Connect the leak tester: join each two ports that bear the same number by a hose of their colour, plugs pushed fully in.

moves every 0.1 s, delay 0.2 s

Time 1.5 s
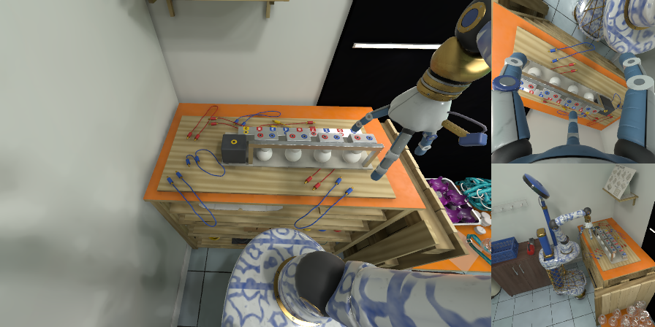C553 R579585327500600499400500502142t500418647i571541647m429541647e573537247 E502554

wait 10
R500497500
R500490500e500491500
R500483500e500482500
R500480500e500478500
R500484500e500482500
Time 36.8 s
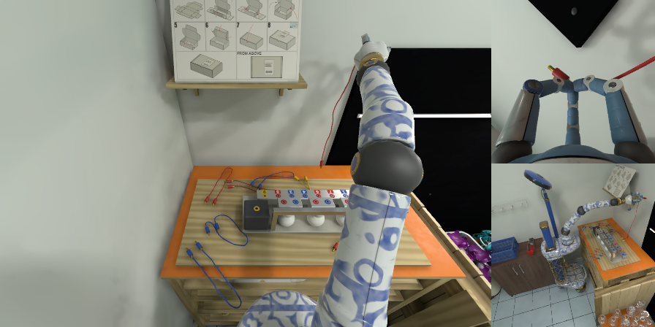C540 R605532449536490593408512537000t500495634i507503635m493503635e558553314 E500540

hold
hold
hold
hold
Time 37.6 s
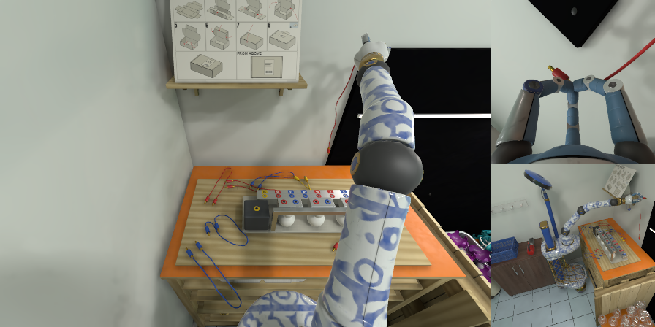C540 R605532449536490593408512537000t500495634i507503635m493503635e558553314 E500540

hold
hold
hold
hold
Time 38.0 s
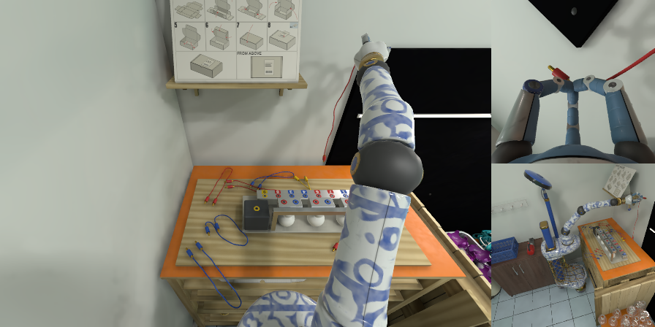C540 R605532449536490593408512537000t500495634i507503635m493503635e558553314 E500540

hold
hold
hold
hold
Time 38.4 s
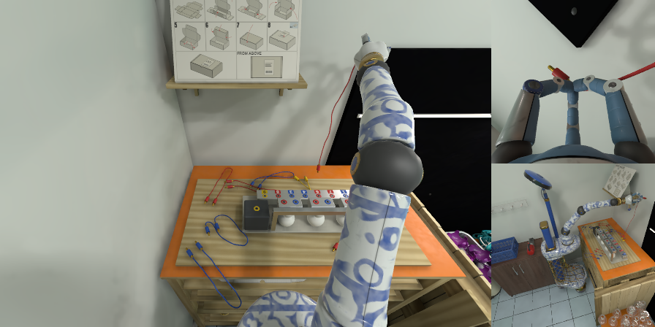C540 R605532449536490593408512537000t500495634i507503635m493503635e558553314 E500540

hold
hold
hold
hold
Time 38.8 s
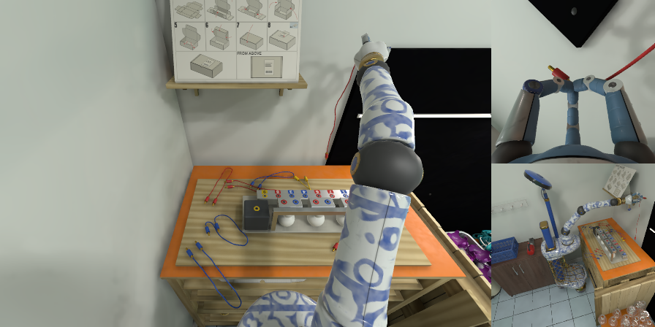C540 R605532449536490593408512537000t500495634i507503635m493503635e558553314 E500540

hold
hold
hold
hold
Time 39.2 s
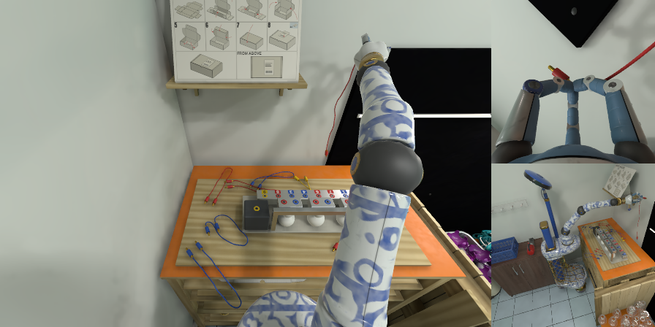C540 R605532449536490593408512537000t500495634i507503635m493503635e558553314 E500540

hold
hold
hold
hold
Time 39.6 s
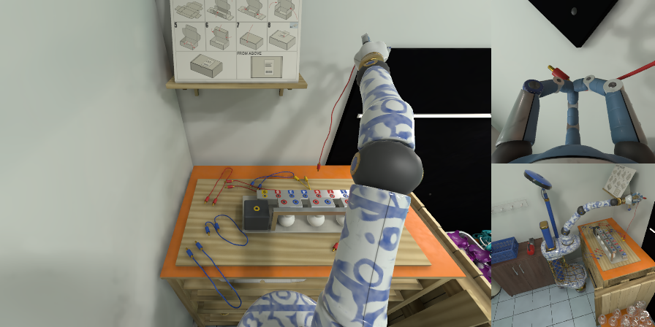C540 R605532449536490593408512537000t500495634i507503635m493503635e558553314 E500540

hold
hold
hold
hold
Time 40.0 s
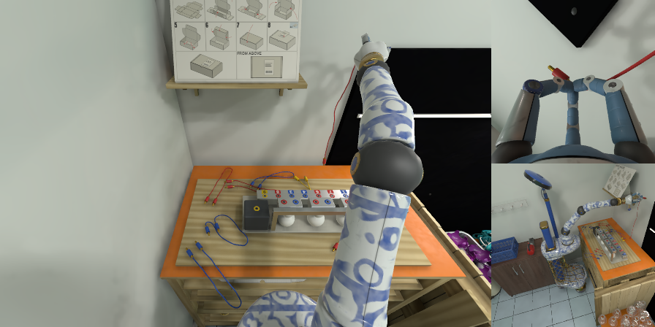C540 R605532449536490593408512537000t500495634i507503635m493503635e558553314 E500540

hold
hold
hold
hold
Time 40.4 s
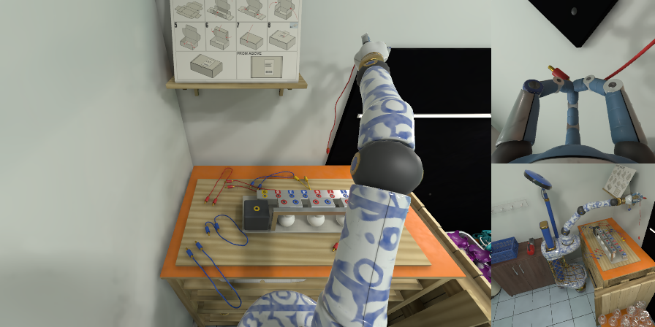C540 R605532449536490593408512537000t500495634i507503635m493503635e558553314 E500540

hold
hold
hold
hold
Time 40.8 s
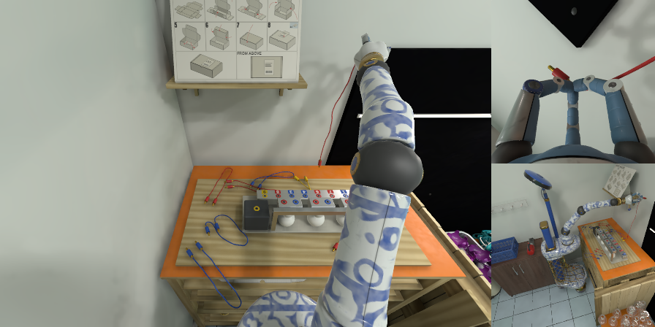C540 R605532449536490593408512537000t500495634i507503635m493503635e558553314 E500540

hold
hold
hold
hold
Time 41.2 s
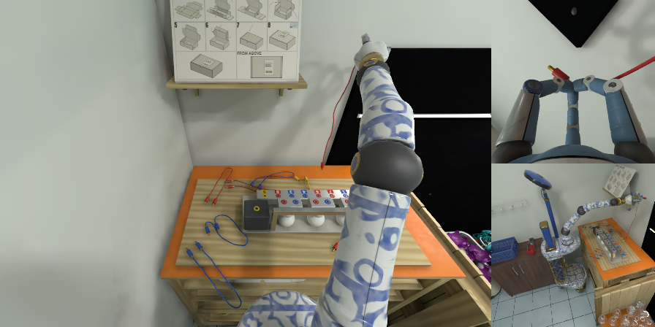C540 R605532449536490593408512537000t500495634i507503635m493503635e558553314 E500540

hold
hold
hold
hold
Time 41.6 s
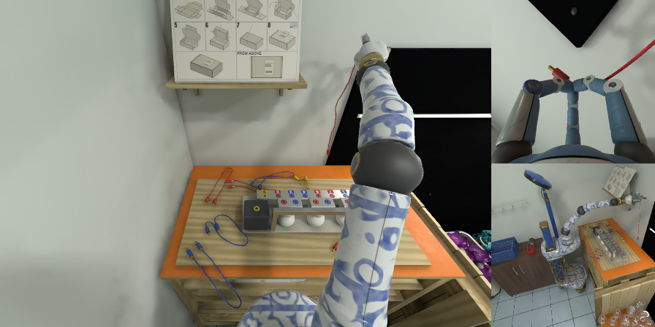C540 R605532449536490593408512537000t500495634i507503635m493503635e558553314 E500540

hold
hold
hold
hold
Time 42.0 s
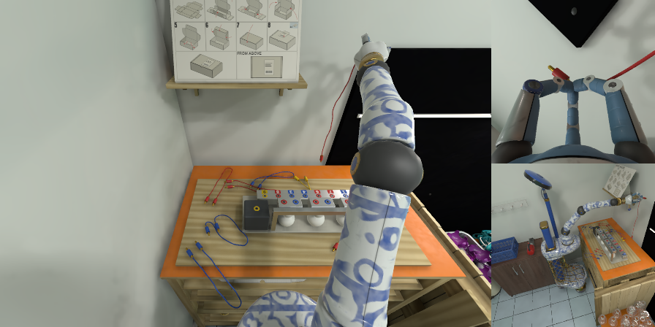C540 R605532449536490593408512537000t500495634i507503635m493503635e558553314 E500540

hold
hold
hold
hold
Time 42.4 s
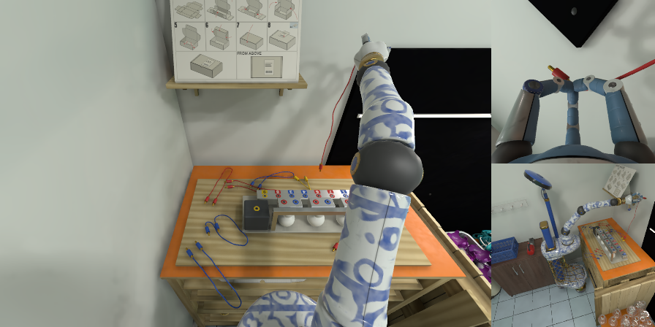C540 R605532449536490593408512537000t500495634i507503635m493503635e558553314 E500540

hold
hold
hold
hold
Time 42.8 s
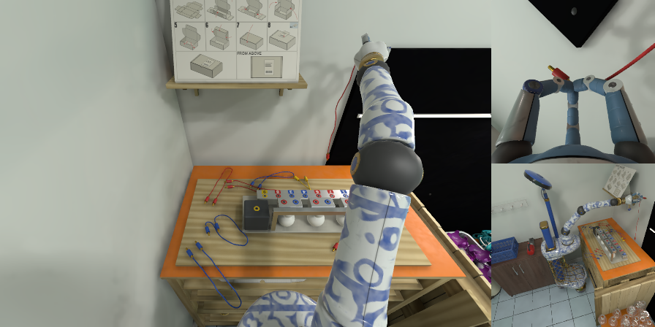C540 R605532449536490593408512537000t500495634i507503635m493503635e558553314 E500540

hold
R502506500498500503500
R505513500497500505500
R506521499495499509500
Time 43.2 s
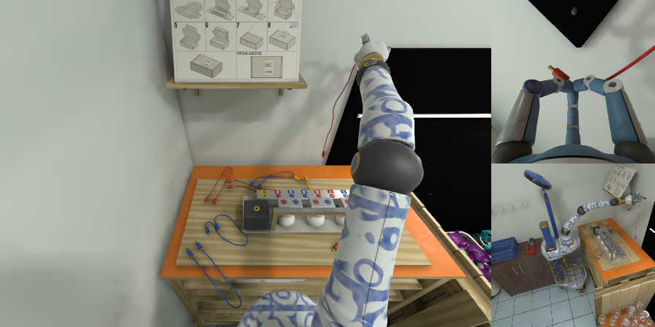C540 R605532449536491593408511537000t500495634i507503635m493503635e556553315 E500540

R511529498492499512500e487503508
R509528498492500512500e491504508
R508525497493501510500e494504506
R505517498495500507500
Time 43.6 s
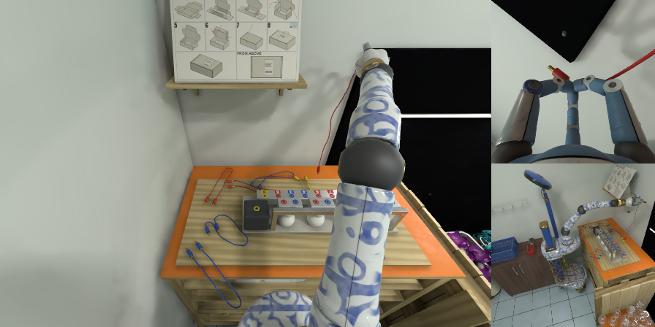C540 R609543449535504594406502535000t500495634i507503635m493503635e552554318 E500540

R501510499497500504500
R501507500498500502500
R500505500499500502500
R501505500499500502500
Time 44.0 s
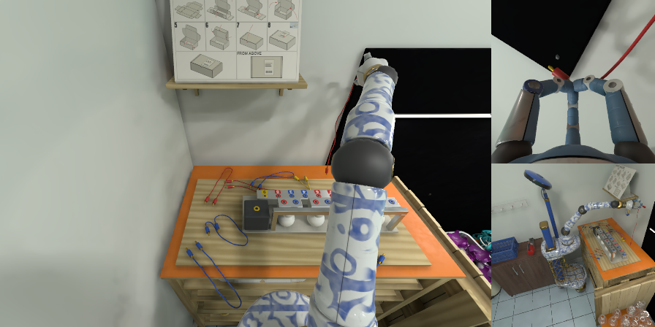C540 R610550448534513593407495535000t500495634i507503635m493503635e551555319 E500540

R500505499498500502500
R500506499498500502500
R500507499498501503500
R502509497497501505500
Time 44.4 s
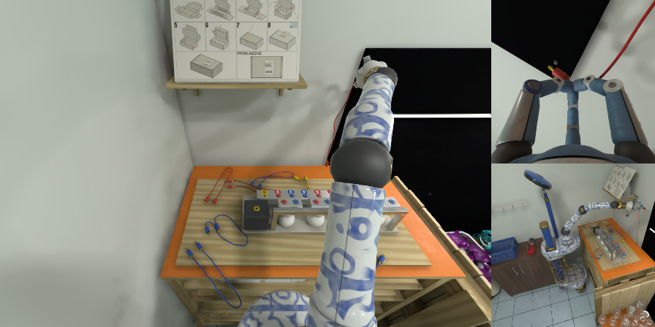C540 R610552448534517593407493535000t500495634i507503635m493503635e551556320 E500540

R502512492495501507500
R504514482491501509500
R505514473488502512500
R506516468488504513500
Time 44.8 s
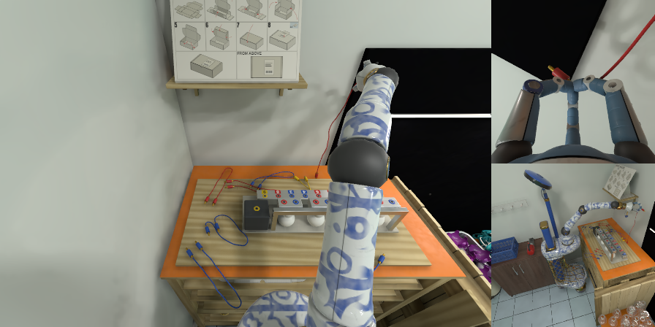C540 R611557445534525591408488537000t500495634i507503635m493503635e549555319 E500540

R507520467489505513500
R508523465490505513500
R508526463492506513500e493488485
R508531461495507512500e492486482
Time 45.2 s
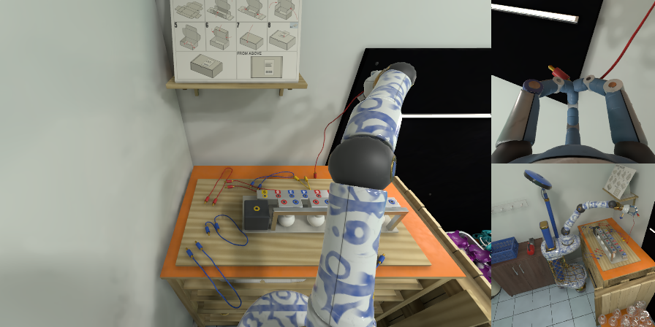C540 R614566431532546583414478545000t500495634i507503635m493503635e548550313 E500540

R508534461497507512500e495486479
R508536461498507514500
R508538461497507516500
R507541460496506518500
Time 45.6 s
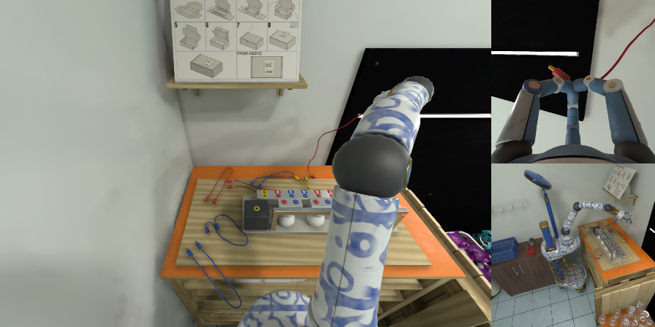C540 R618580414530557577424465555000t500495634i507503635m493503635e546543304 E500540

R507542460496505521500
R507544460494505526500
R507545461493505529500
R506546462492504530500e523512515
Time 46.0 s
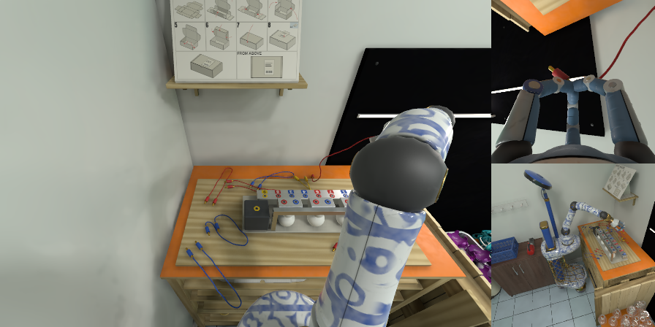C540 R620598397518568571442448563000t500495634i507503635m493503635e550542299 E500540

R505546464491504530500
R504543473492503524500
R503536483495501515500
R501525492497500508500
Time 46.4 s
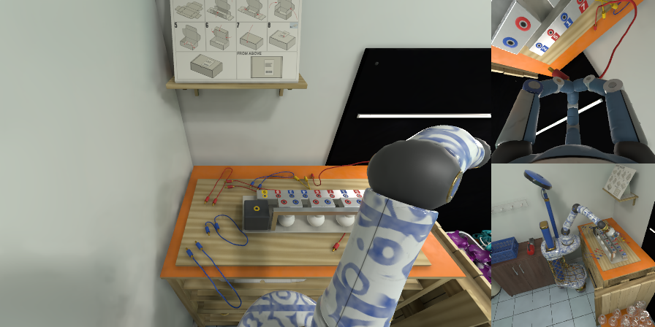C540 R622618381491578562472438573000t500495634i507503635m493503635e560547305 E500540

R500514497
hold
R500501500
hold
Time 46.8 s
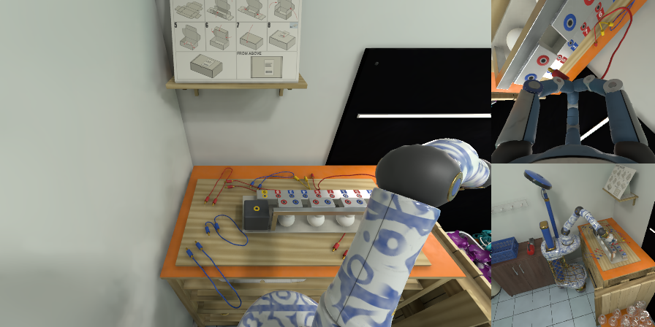C540 R622628377483579559479438576000t500495634i507503635m493503635e564550307 E500540

hold
hold
hold
hold
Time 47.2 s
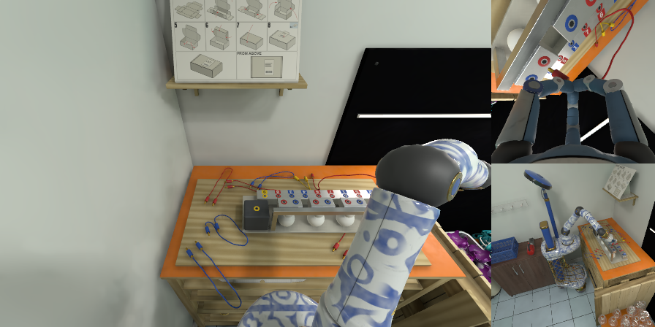C540 R622628377483579559479438576000t500495634i507503635m493503635e564550308 E500540

R499503499
R498506497
R498507496
R498507496
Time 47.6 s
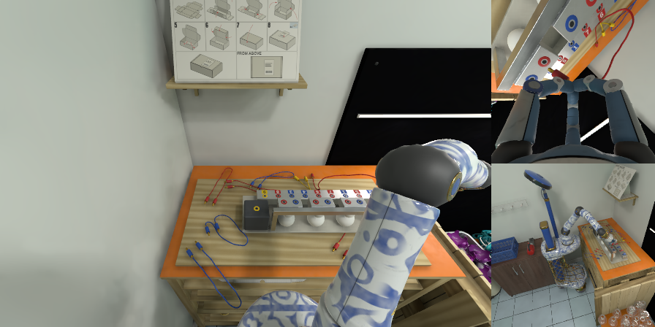C540 R622629377483579559479438576000t500495634i507503635m493503635e564550307 E500540

R499506499
R501504502
R502503503
R501503501
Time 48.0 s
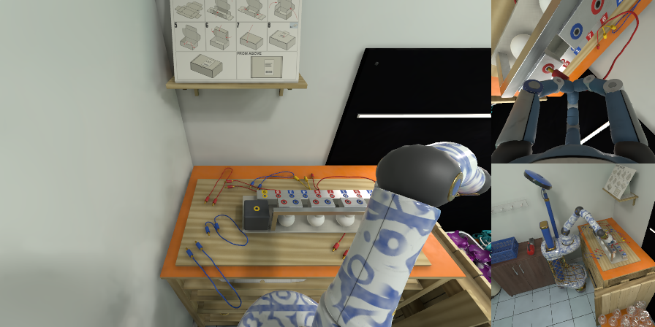C540 R622632376483579559479438576000t500495634i507503635m493503635e564550308 E500540

R501503499499501499500
R502502498497501499500
R502501497495500499500
R503500496493500498500
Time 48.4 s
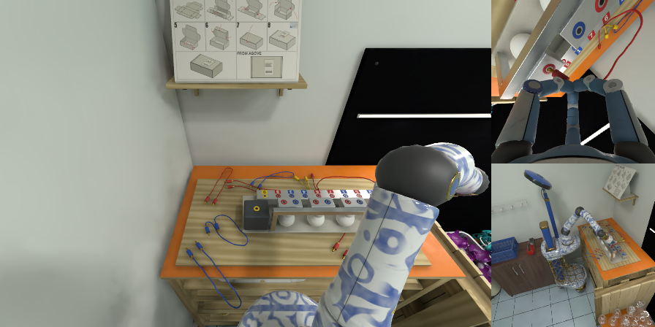C540 R622633376484579559479439577000t500495634i507503635m493504635e564551309 E500540

R504499495490500497500
R504499493488500497500m513492489
R504500494487500497500
R504501494488501497500
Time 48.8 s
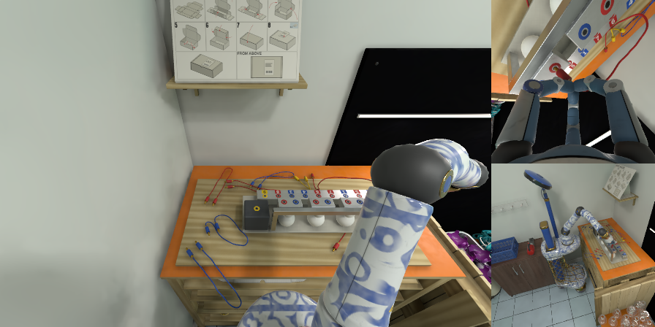C540 R624632374487586549477450583000t500495634i507504636m493504635e563552311 E500540

R502501497492501498500
R501501499497500499500
hold
hold
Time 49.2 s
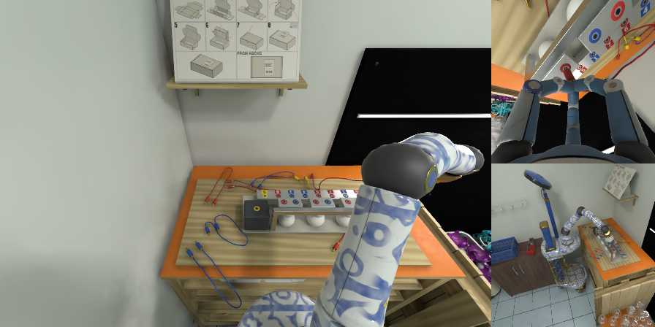C540 R625632372491593536476462590000t500495634i507504635m493504635e561553313 E500540

hold
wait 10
R499502500
R499506500
R499510501
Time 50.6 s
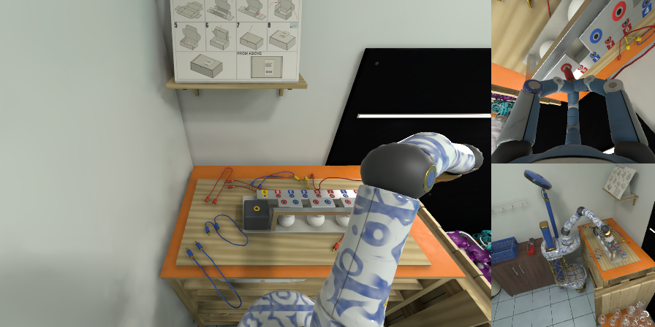C540 R625633372491593536476462589000t500495634i507504635m493504635e561553313 E500540

R499513502i486492489
R499513503
R499513502
R500515502t500506496i489494493m510494493
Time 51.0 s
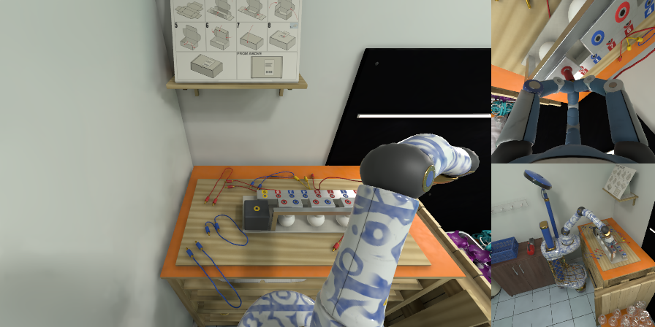C540 R625635373491593537476462589000t500496634i507504635m493504635e562553314 E500540

R500515502i490494494m509494494
R500512502
R499512502t500505497m509494495
R499514502
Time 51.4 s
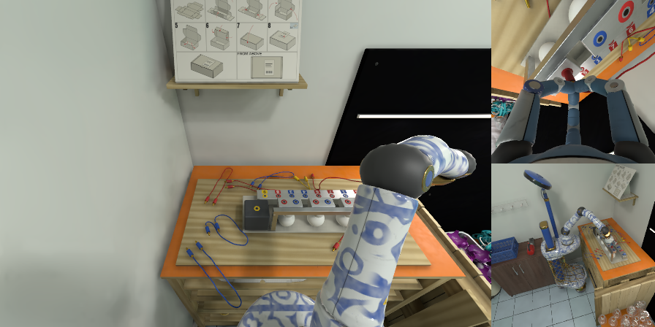C540 R625637373491592537476462589000t500496633i507505634m493505634e562554315 E500540

R499515502
hold
R499515503
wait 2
R500505503
R499508503t500504498
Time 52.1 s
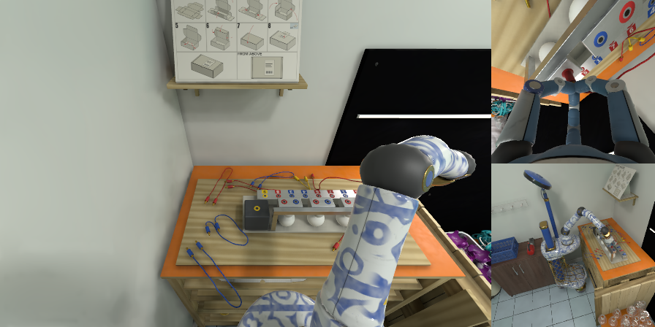C540 R625637373491592537476462589000t500497632i507505634m493506633e562554315 E500540

R499507502t500500498i495496496m505496496
R499504502t500492499i502501498m497500498
R499503502t500487500i507504498m492503498
R499502501t500487501i508505500m491504500
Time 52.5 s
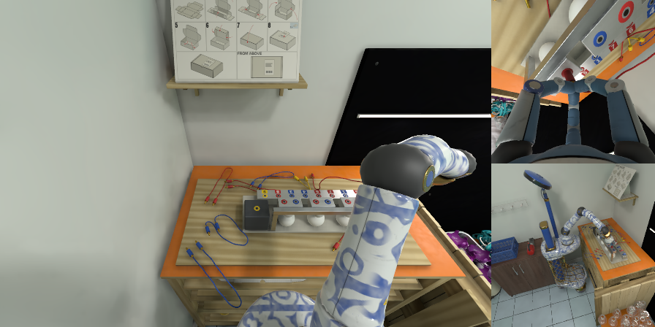C540 R625636373491593537476462589000t500495632i507504633m493505633e562554314 E500540

R500499500t500493500i509505501m492505501
R500496500t500498500i504502501m497502501
R501489498i501500500
R500480498
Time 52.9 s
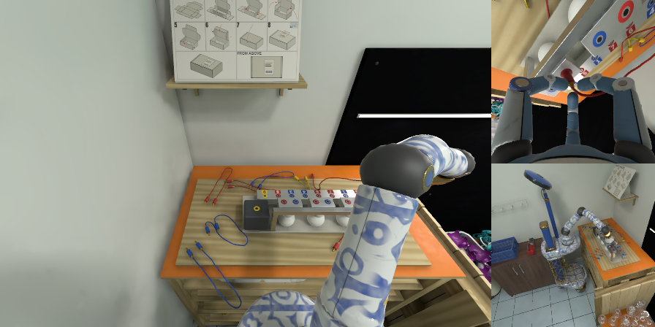C540 R625636373491593536476463590020t500482632i516509632m484509632e562554314 E500540

R495469504500504502500
R488463514500509504500
R477474529499515506500
R468488542499521508500e480505514
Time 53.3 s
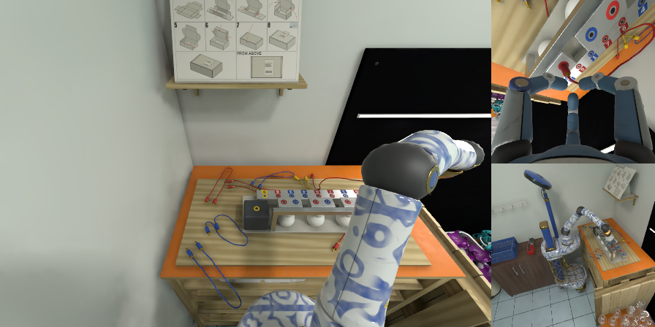C540 R622624375491593537483462591020t500482633i516509632m484509633e559551311 E500540

R464500547499523509500e479510519
R463508547499523509500e481512520
R464515545500523509500e482514520
R465520544500523509500
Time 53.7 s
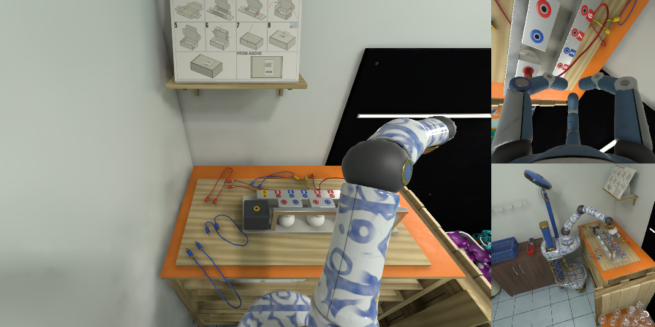C540 R609622391491592537513464592020t500482633i516509632m484509633e551555319 E500540

R467526543500522509500
R469531540500520509500
R472539535500518508500
R476546530501516506500
